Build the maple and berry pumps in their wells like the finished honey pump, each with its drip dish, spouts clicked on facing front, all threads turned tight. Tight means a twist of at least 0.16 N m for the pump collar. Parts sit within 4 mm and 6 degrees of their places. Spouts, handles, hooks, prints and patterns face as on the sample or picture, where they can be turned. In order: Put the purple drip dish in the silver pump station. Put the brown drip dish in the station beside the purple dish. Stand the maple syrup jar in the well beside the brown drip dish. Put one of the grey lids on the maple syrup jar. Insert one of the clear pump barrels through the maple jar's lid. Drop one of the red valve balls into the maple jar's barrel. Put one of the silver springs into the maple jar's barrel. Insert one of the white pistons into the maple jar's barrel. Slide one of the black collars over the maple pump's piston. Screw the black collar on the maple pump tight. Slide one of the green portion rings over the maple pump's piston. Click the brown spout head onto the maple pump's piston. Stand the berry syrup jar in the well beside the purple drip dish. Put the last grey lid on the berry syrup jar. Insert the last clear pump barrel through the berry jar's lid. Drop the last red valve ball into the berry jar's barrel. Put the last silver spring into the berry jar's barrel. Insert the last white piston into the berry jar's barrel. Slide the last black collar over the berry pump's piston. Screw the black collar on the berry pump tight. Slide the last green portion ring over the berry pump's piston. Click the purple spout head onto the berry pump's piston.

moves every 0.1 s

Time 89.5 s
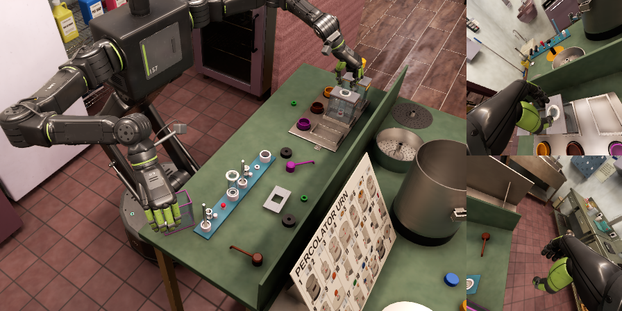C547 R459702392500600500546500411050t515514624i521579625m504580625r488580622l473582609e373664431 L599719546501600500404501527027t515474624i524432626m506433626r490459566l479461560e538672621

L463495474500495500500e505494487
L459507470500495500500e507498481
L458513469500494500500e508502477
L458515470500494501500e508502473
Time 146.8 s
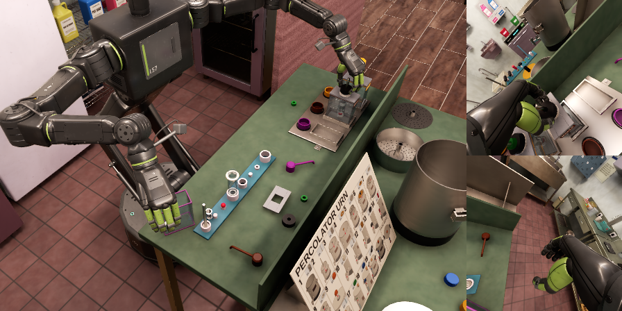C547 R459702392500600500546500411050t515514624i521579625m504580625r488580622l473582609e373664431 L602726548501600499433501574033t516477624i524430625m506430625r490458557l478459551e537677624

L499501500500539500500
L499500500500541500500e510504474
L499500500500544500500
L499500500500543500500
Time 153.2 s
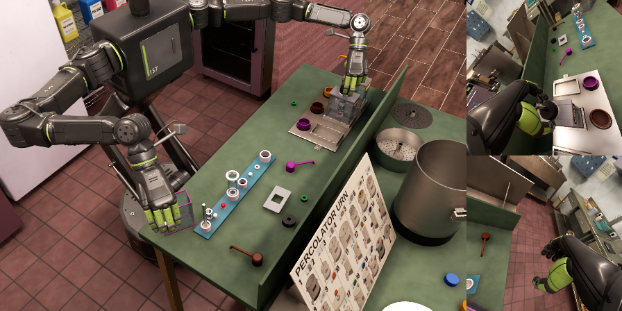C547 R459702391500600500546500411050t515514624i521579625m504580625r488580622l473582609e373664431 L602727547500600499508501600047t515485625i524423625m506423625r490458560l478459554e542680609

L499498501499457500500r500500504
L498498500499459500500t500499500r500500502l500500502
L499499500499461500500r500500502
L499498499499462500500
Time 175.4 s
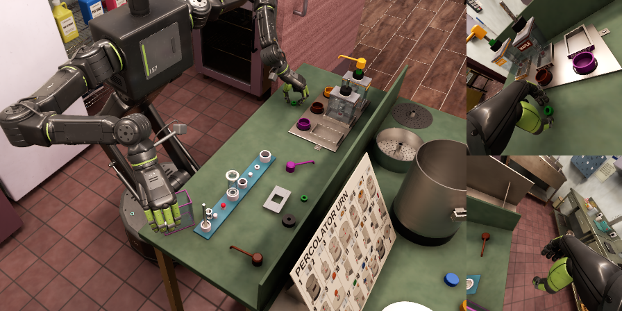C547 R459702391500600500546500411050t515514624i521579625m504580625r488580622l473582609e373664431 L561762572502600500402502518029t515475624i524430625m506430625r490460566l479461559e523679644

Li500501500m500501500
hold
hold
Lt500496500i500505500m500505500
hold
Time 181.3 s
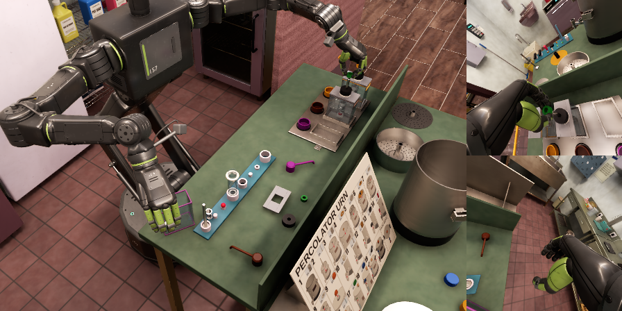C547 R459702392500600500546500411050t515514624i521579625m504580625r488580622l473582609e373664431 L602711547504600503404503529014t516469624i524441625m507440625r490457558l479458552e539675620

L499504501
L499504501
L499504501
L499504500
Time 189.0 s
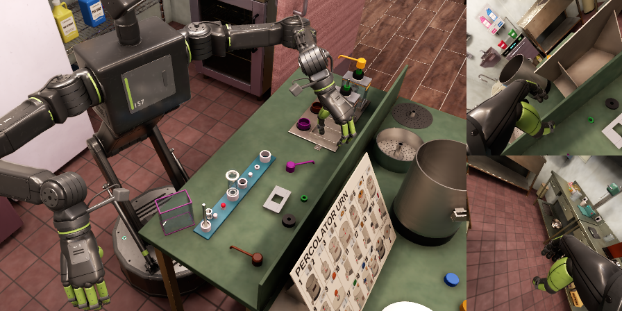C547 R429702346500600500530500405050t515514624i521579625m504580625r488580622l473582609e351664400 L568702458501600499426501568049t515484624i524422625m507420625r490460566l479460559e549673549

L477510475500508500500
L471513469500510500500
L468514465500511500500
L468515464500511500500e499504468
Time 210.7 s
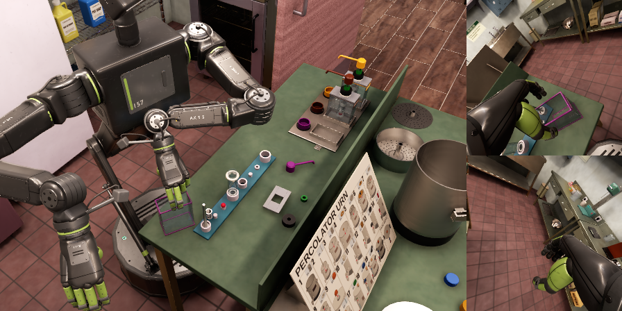C547 R429702346500600500530500405050t515514624i521579625m504580625r488580622l473582609e352664400 L454732430501600499460501592072t514497624i523410625m506410625r490460566l478461560e517689477

L501505500t501495500i500504500m500504500
L502510499500499500500m500502500r500500499
L502513499m500503500r500499500
L501513500t500495500i500503500m500502500r500500499
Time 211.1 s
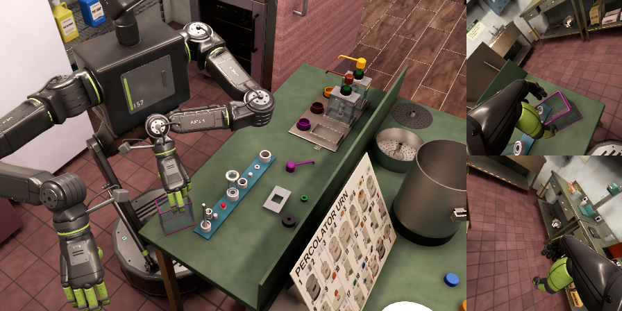C547 R429702346500600500530500405050t515514624i521579625m504580625r488580622l473582609e352664400 L454735429501600500459501591065t515493624i523414625m506413625r490460566l478461560e517691478

L500512501t499500500i501500500m500501500r500500501
L500509501t500501500
L500505502i500499500
Lt500501500
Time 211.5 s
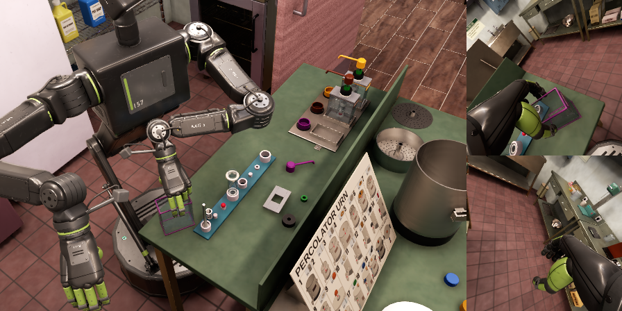C547 R429702346500600500530500405050t515514624i521579625m504580625r488580622l473582609e352664400 L455740429501600500459501591063t515492624i524414625m506414625r490460567l478461560e517694478

Lr500500499
Lt500495500i500506500m500505500
hold
Lt500495500m500505500
Lt500495500i500500501m500505500
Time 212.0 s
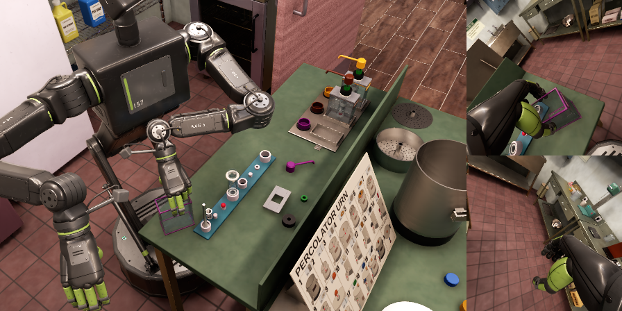C547 R429702346500600500530500405050t515514624i521579625m504580625r488580622l473582609e352664400 L454740429501600500459501591054t515488624i524419625m506418625r490460566l478461560e517694479

Lt500496500i500499500m500505500
Lt500501500i500501500m500500501
Lt500496500i500503500m500501500l500500499
Lt500491499i500505500m500503499r500500497l501500498
Lt500489499i500505500m500505499l501499497
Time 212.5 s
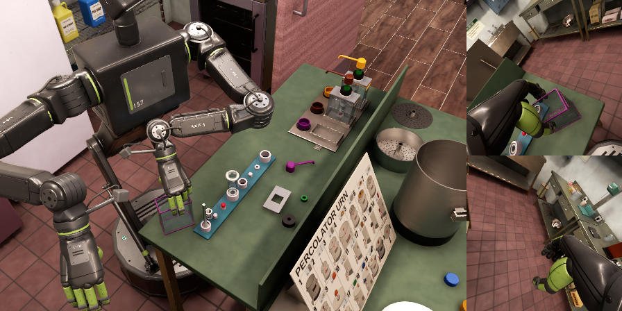C547 R429702346500600500530500405050t515514624i521579625m504580625r488580622l473582609e352664400 L454740429501600500459501591052t515486624i524420625m506420625r490460565l479461559e517694479

Lr500500497
Lt501489499i499507499m500506499r500500497l501500497
Lr500500497l500500498
Lm500506499r500500497l500500498
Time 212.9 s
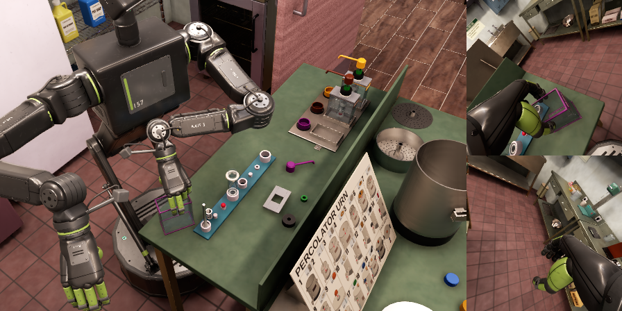C547 R429702346500600500530500405050t515514624i521579625m504580625r488580622l473582609e352664400 L454740429501600500459501591050t515486624i524421625m506421625r490460561l479461555e517694479

L500498501r500500497l500500498
L500492501e501492498
L501483501t501488499r500499498l500499498
L500469501
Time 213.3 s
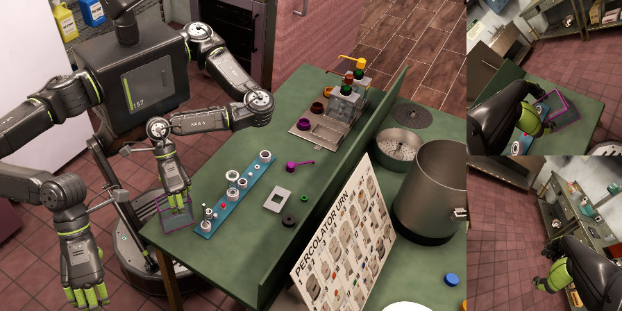C547 R429702346500600500530500405050t515514624i521579625m504580625r488580622l473582609e352664400 L455738429501600500459501591050t515486624i524421625m506421625r490460559l479461553e517691478

L500457501e498477494
L500448500i500505500r500499499l500499499e499455493
Re500502500 L501444501e501438496
L503442502500499500500e500432503
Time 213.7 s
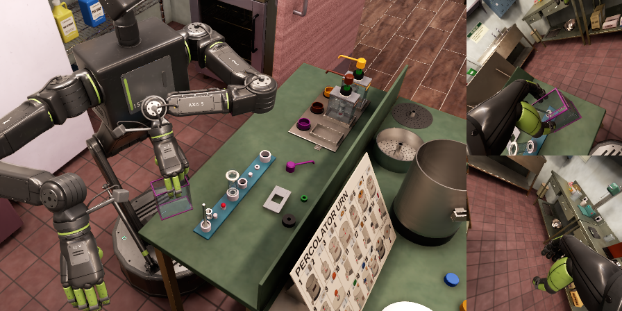C547 R429703346500600500530500405050t515514624i521579625m504580625r488580622l473582609e352664400 L455716429501600499459501591050t515486625i524421626m506421625r490459557l478459552e517673476

L507445505500497500500r499499499l500499499e500435510
L521458516500491500500e509448520
L535474526500484500500e516454530
L543488532500480500500e520465534
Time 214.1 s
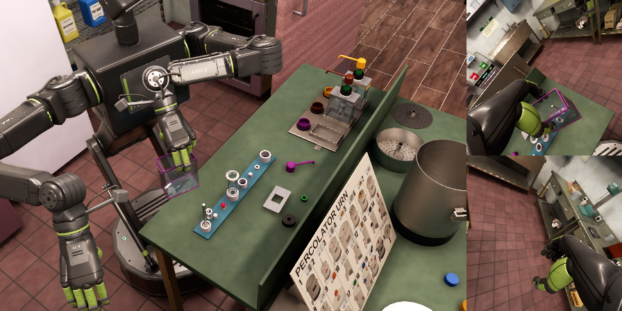C547 R428703346500600500530500405050t515514624i521579625m504580625r488580622l473582609e352664400 L463698435501600499447501585050t515486625i524421626m507421625r490458556l478458551e521648485

L545496533500479500500e523481533
L546501534500479500500e521485534
L546503534501479500500e520486536
L545503534501479500500e517485539
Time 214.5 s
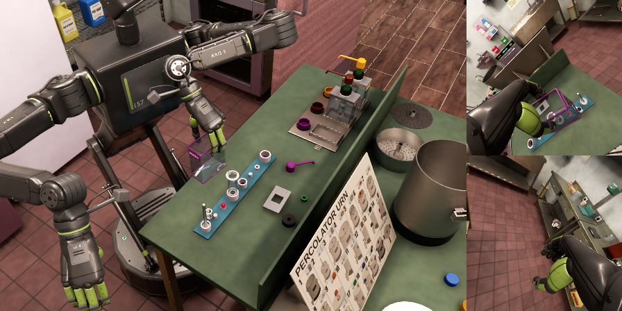C547 R429702346500600500530500405050t515514624i521579625m504580625r488580622l473582609e352664400 L483698449501600499423501564050t515486625i524421626m507421625r490458556l478458551e531640501

L545503534501479500500e517491539
L546503534501479500500e515493541
L546503534500479499500e513494542
L545503534500479499500e514502542
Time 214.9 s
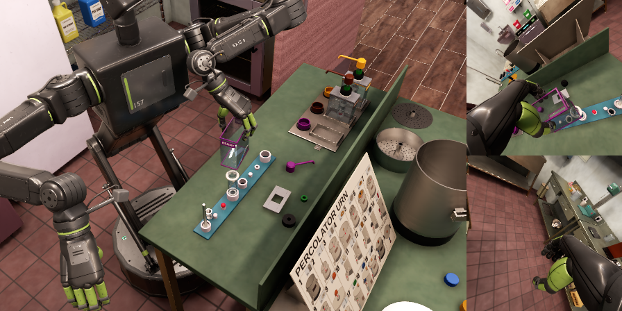C547 R429702346500600500530500405050t515514624i521579625m504580625r488580622l473582609e351664400 L502700464501600499407501537050t515486625i524421626m507421625r490458556l478458551e538637520

L545502534501479500500e513508542
L546503534501479500500e508504544
L545503533500479499500e506505543
L545502533500479499500e507513541
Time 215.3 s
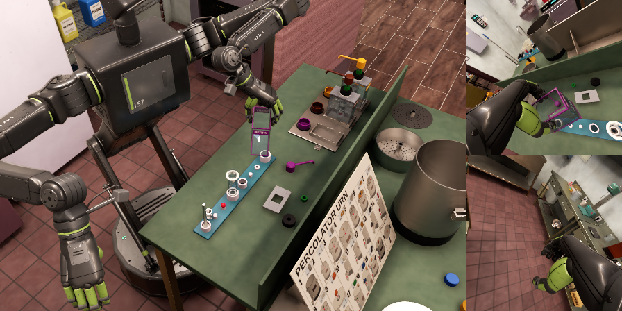C547 R429702346500600500530500405050t515514624i521579625m504580625r488580622l473582609e351664400 L522702478500600500400500506050t515486625i524421626m507421625r490458556l478458551e542640540

L545502534501479499500e506518540
L545503534501479499500
L545503533500479499500
L545502533500479499500
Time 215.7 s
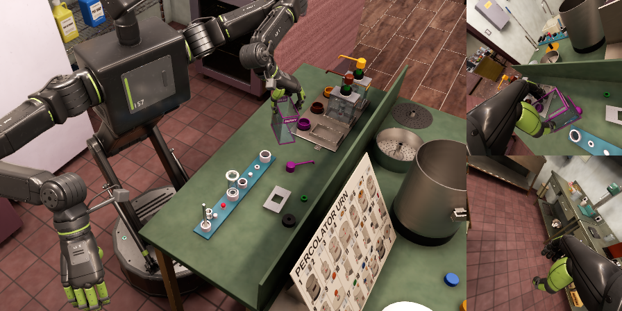C547 R429702346500600500530500405050t515514624i521579625m504580625r488580622l473582609e351664400 L542703493500600500403500474050t515486625i524421626m507421625r490458556l478458551e544649557

L546502534501479499500
L545502533501479499500e497517526
L545502533500479499500e496515522
L546502533500479499500
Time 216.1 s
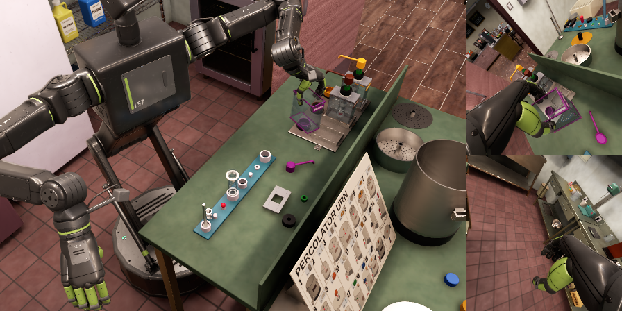C547 R429702346500600500530500405050t515514624i521579625m504580625r488580622l473582609e352664400 L561705507500600500417500445050t515486625i524421626m507421625r490458556l478458551e543658569

L545504533501480499500
L544511532501480499500
L540518529501481499500
L530530522501486499500
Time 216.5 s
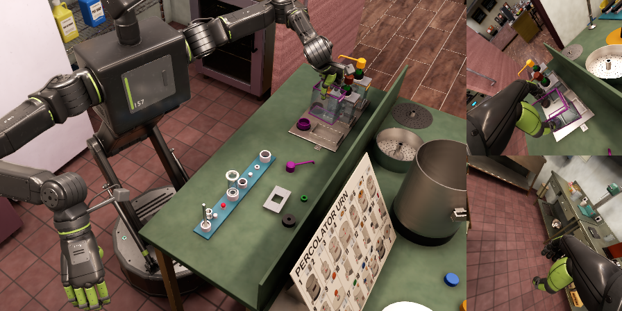C547 R429702346500600500530500405050t515514624i521579625m504580625r488580622l473582609e352664400 L578709520499600500434500425050t515486625i524421626m507421625r490458556l478458551e542663574

L518540513501492498500
L508540506
L501533502
L499522500
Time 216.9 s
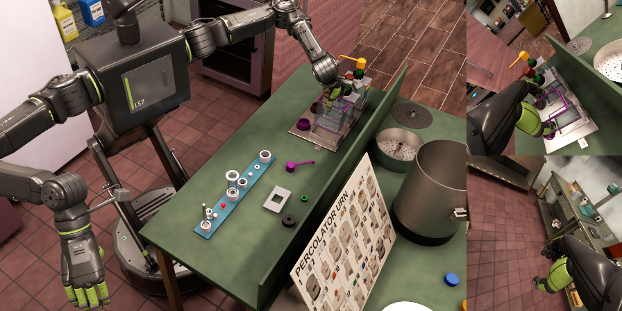C547 R429702346500600500530500405050t515514624i521579625m504580625r488580622l473582609e352664400 L585727525500600501443501418050t515486625i524421626m507421625r490458556l478458551e542667573

L499512499499500500500
L499504500
L499500500
hold
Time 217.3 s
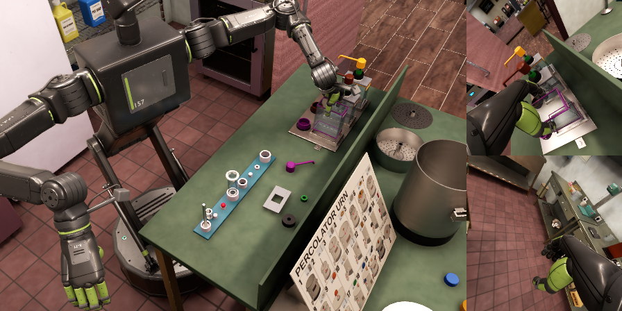C547 R429702346500600500530500405050t515514624i521579625m504580625r488580622l473582609e351664400 L585731525500600501443501418050t515486625i524421626m507421625r490458556l478458551e543668573

hold
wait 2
L498498500
L498498499
hold
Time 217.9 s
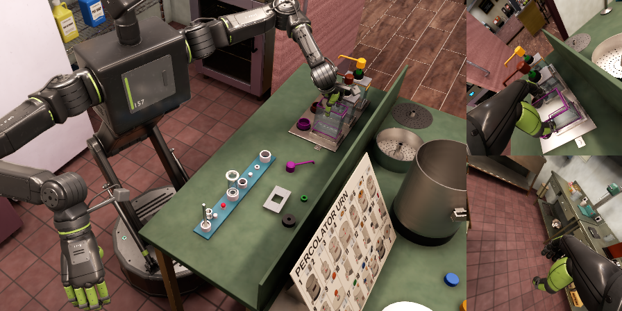C547 R429702346500600500530500405050t515514624i521579625m504580625r488580622l473582609e351664400 L585731524500600501443501418050t515486625i524421626m507421625r490458556l478458551e543668573

L499498500
hold
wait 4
L499499501
L499501501
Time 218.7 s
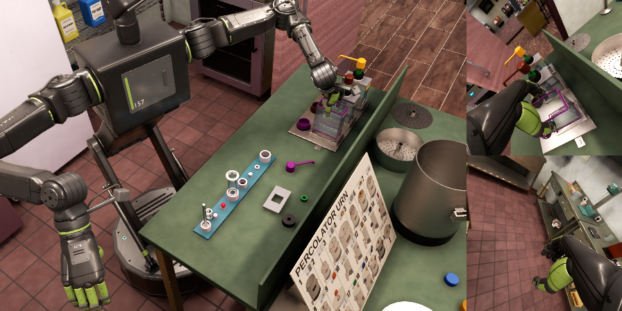C547 R429702346500600500530500405050t515514624i521579625m504580625r488580622l473582609e352664400 L585731524500600501443501418050t515486625i524421626m507421625r490458556l478458551e543668573

L499502501
L499502500
L499502500
hold
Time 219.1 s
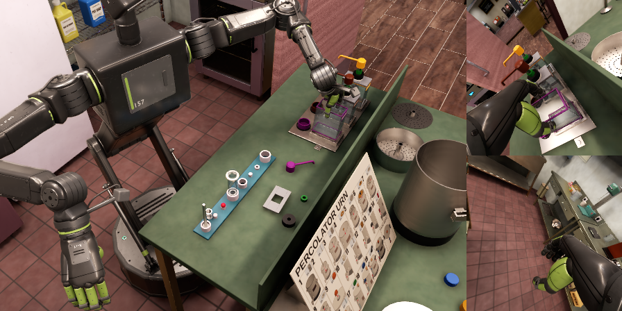C547 R429702346500600500530500405050t515514624i521579625m504580625r488580622l473582609e352664400 L585733524500600501443501418050t515486625i524421626m507421625r490458556l478458551e543668572

L500500501499499499500
L500500500
L499501500500500500500
L499502500
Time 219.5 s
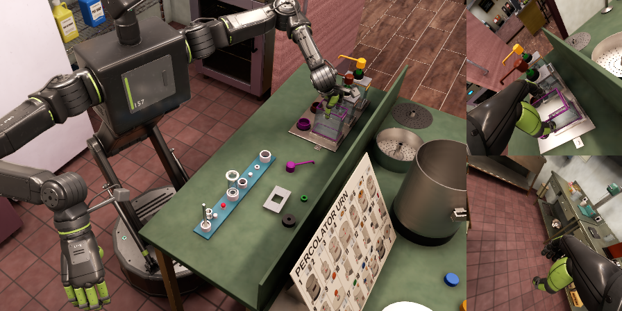C547 R429702346500600500530500405050t515514624i521579625m504580625r488580622l473582609e352664400 L585733524501600500444500417050t515486625i524421626m507421625r490458556l478458551e543668572

L499503501
L499504501
L499504501
L499503501
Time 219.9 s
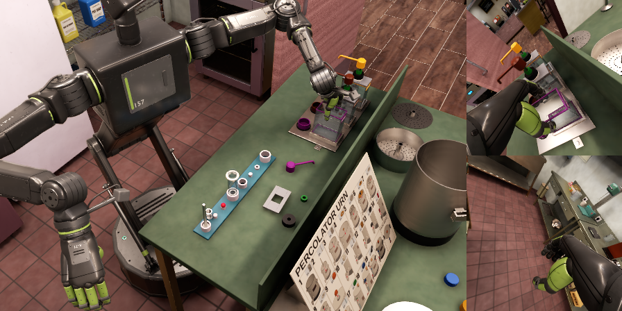C547 R429702346500600500530500405050t515514624i521579625m504580625r488580622l473582609e352664400 L585736524500600500443501418050t515486625i524421626m507421625r490458556l478458551e543668572

L499503501
L499502500e501505499
L499501500t500494499i500503499m500503499
L499500501t500499500i500501500m500501500
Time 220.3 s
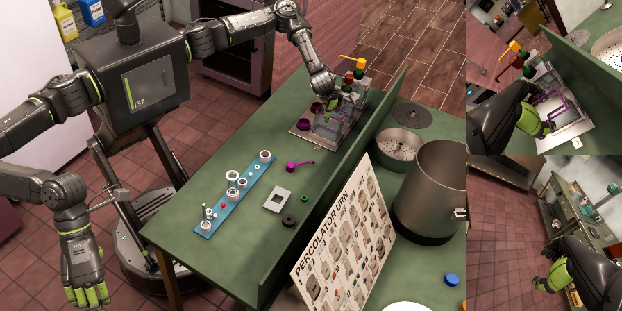C547 R429702346500600500530500405050t515514624i521579625m504580625r488580622l473582609e351664400 L585737524500600500443501418050t515486625i524421626m507421625r490458556l478458551e543670572

Lt500502500i500498500m500498500
Lt500504500i500495500m500496500
Lt500507500i500492500m500492500r500501502l500501501
Lr501503503l501502505
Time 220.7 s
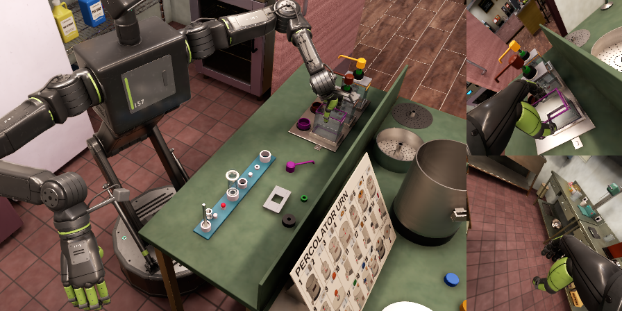C547 R429702346500600500530500405050t515514624i521579625m504580625r488580622l473582609e351664400 L585738524501600500443501418057t515489625i524418625m507418625r490458556l478458551e543670572

Lt500504500i500497500m500496500r500501506l500501503
Lt500501500l501502505
Lr500501503l501501504
Lr500500502
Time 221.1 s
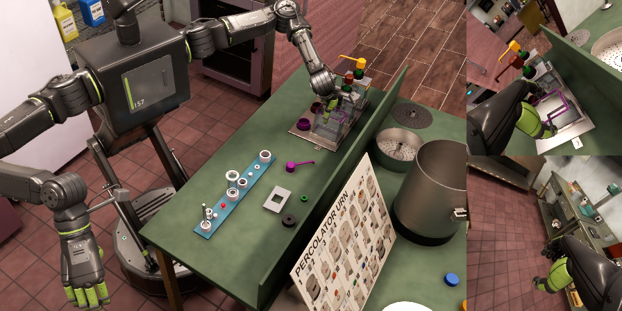C547 R429702346500600500530500405050t515514624i521579625m504580625r488580622l473582609e352664400 L585738524500600500443500418066t515494625i524413626m507412626r490460562l479461557e543670572

Lr500500502l500500502
Lr500500502l500500502
Lr500500502
L499496501r500500502
L499489501
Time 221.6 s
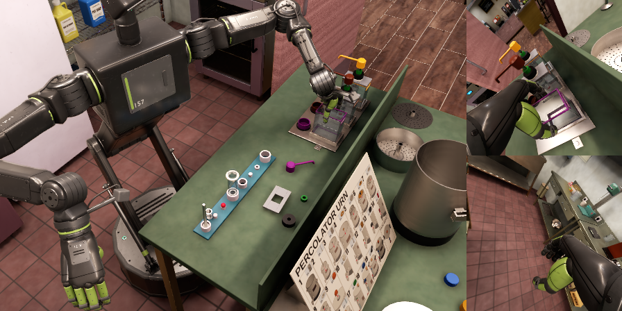C547 R429702346500600500530500405050t515514624i521579625m504580625r488580622l473582609e352664400 L585737524500600500443500418066t515494625i524413626m507412626r490460566l479461560e543670572

L497479497500502500500
L494469491500505500500
L486472481500511500500t500504500i500496500m500496500
L476486468500519500500
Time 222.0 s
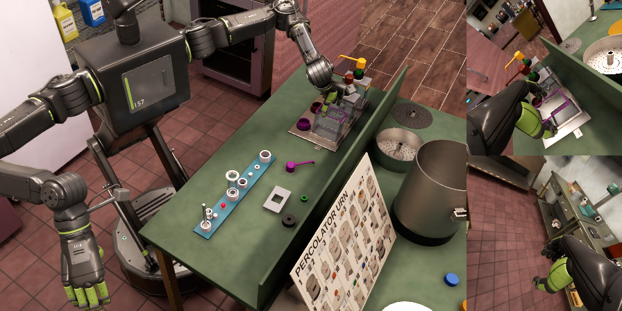C547 R429702346500600500530500405050t515514624i521579625m504580625r488580622l473582609e352664400 L581726518501600500434500425070t515495625i524411626m507411626r490460566l479461560e543668572

L469501458500524500500t500503500
L468510456500525500500e507492479
L469514457500525500500
L469515459500525500500
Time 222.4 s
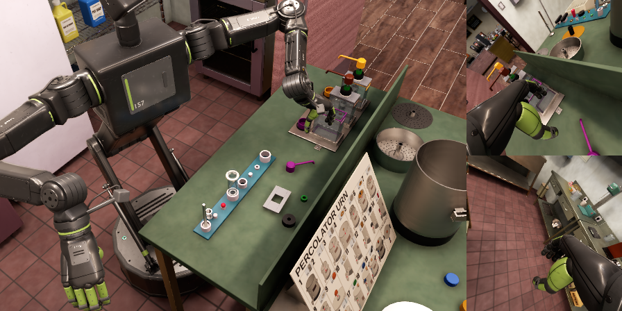C547 R429702346500600500530500405050t515514624i521579625m504580625r488580622l473582609e352665400 L568731499501600501410502455074t515497625i524409626m507409626r490460566l479461560e546666563

L469515459499525500500
L469515458499525500500
L469515458500525501500e505498464
L469516458500525501500e504498464
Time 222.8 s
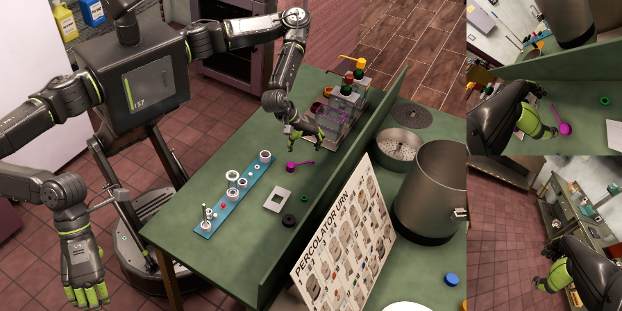C547 R429702346500600500530500405050t515514624i521579625m504580625r488580622l473582609e352664400 L554738480501600501400501492074t515497625i524409626m507409626r490460566l479461560e549665549

L470515458499525500500e502501465
L470516459499525500500e500504465
L471516460500525500500e499505466
L471516461500524500500e497506465
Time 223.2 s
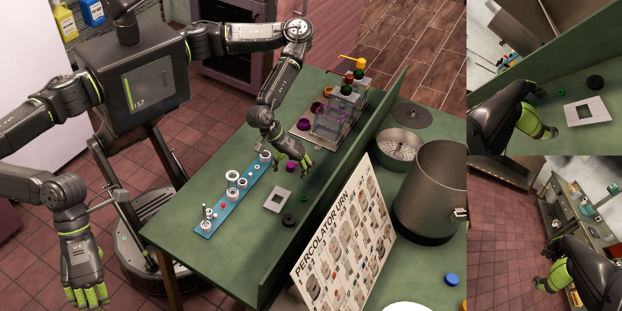C547 R429702346500600500530500405050t515514624i521579625m504580625r488580622l473582609e351664400 L541745461502600501405501530074t515497625i524409626m507409626r490460566l479461560e549666533

L475516465499520500500e496506468
L480517473499516500500
L487516483499511500500
L494513493500506500500
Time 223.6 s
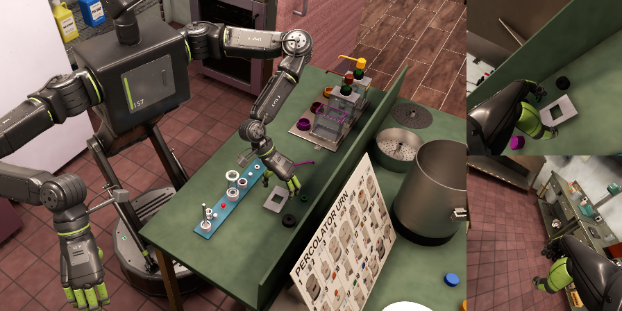C547 R429703346500600500530500405050t515514624i521579625m504580625r488580622l473582609e351664400 L534752450502600500413502549074t515497625i524409626m507409626r490460566l479461560e548670521

L498507498
hold
L500499501499500500500
hold
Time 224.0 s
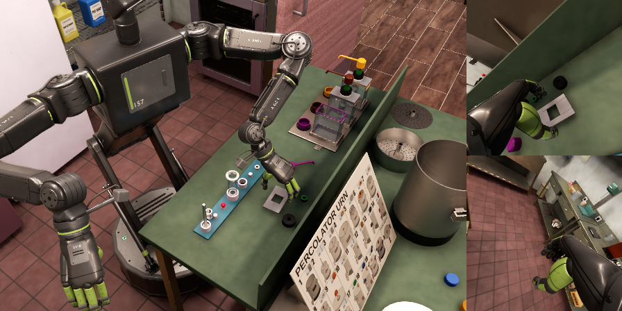C547 R429702346500600500530500405050t515514624i521579625m504580625r488580622l473582609e351664400 L533754450502600500414502551074t515497625i524409626m507409626r490460566l479461560e547671520

hold
hold
L501499501
hold
L501499502
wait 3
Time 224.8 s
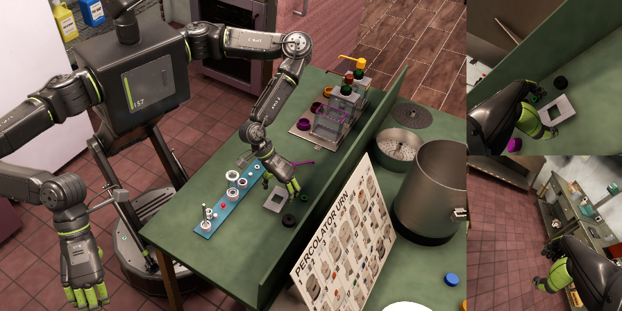C547 R429702346500600500530500405050t515514624i521579625m504580625r488580622l473582609e351664400 L534754450502600500414502550074t515497625i524409626m507409626r490460566l479461560e548671521

L500505501t500498500i499501500m500501500
L500511501t500494500i499503500m500503500r500499498l500500498
L500514501t500499500i500501500m500501500r500499500l501500500
L500514501500500501500t500495500i500503500m500503500r500500499l500500499
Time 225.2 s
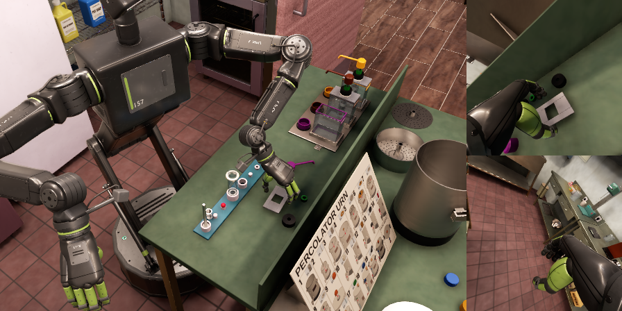C547 R429702346500600500530500405050t515514624i521579625m504580625r488580622l473582609e351664400 L534757450502600500414502550069t515494625i523411626m507410626r490460565l479461559e547674520

L500512501t500499500i500501500m500501500r500500501l500500501
L500509501t500494500i500503500m500503500r500500499l500500499
L500505501t500499500i500501500r500500501l500500501e499500496
Lt500502500m500501500e499497496
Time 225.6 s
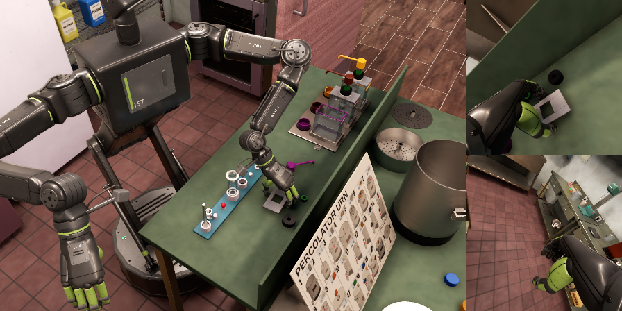C547 R429702346500600500530500405050t515514624i521579625m504580625r488580622l473582609e351664400 L534763450501600500414501550062t515490625i524413626m507413626r490460565l479461559e547676519

hold
Lt500496500i500504500m500505500
Lt500496500
Li500504500m500505500
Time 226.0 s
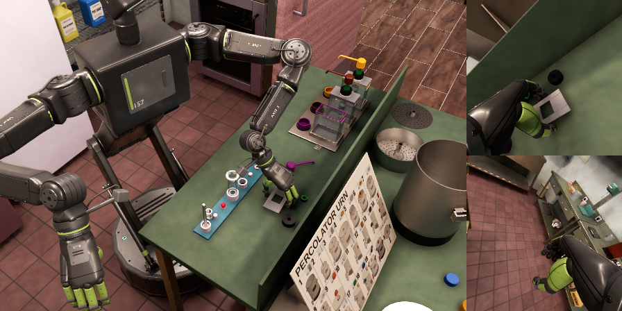C547 R429702346500600500530500405050t515514624i521579625m504580625r488580622l473582609e351664400 L534763450501600500414501550058t515489625i524416626m507417626r490460566l478461560e547675519

Lt500497500i500505500m500505500
Lt500496500i500505500m500505500
Li500505500m500502500
Lt500499500i500501500
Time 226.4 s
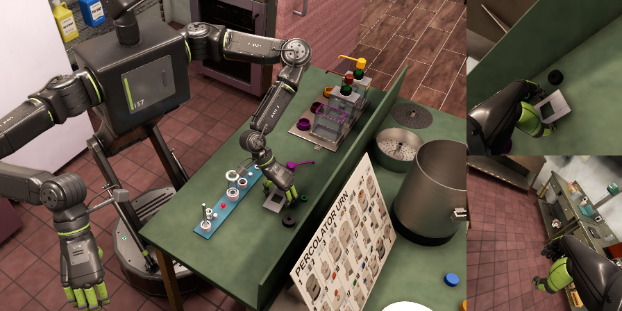C547 R429702346500600500530500405050t515514624i521579625m504580625r488580622l473582609e351664400 L534763450501600500414501550054t515489625i524420626m507420626r490460566l478461560e547675519

Lt500494499i500502499m500503499r500500499l501500499
Lt500489499i500504500m500505499r500500497l501500497
hold
Lt501489499i500506500m500506499r500500497l501500497
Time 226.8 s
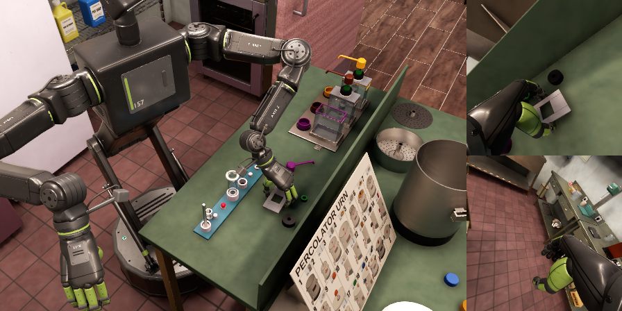C547 R429702346500600500530500405050t515514624i521579625m504580625r488580622l473582609e351664400 L534763450501600500414501550053t515488624i524420626m507420625r490460564l479461558e547675519

Lm499507499r500500497l501500497
hold
Lr500500497l500500498
Li499505499m500506499r500500497l500500498
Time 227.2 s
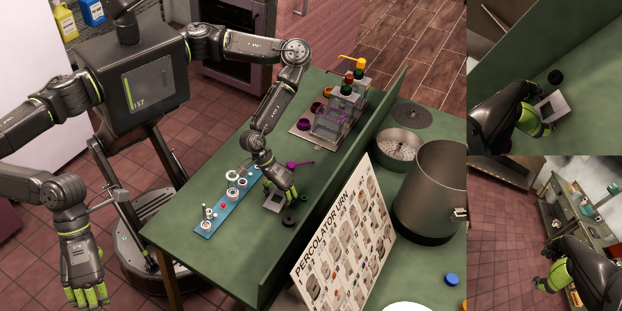C547 R429702346500600500530500405050t515514624i521579625m504580625r488580622l473582609e351664400 L534763450501600500414501550052t516488624i524421626m506421626r490460560l479461554e547675519

L500498501
L500492501t500489499r500499497l500499498
L501484503500499500500
L506474510500495500500
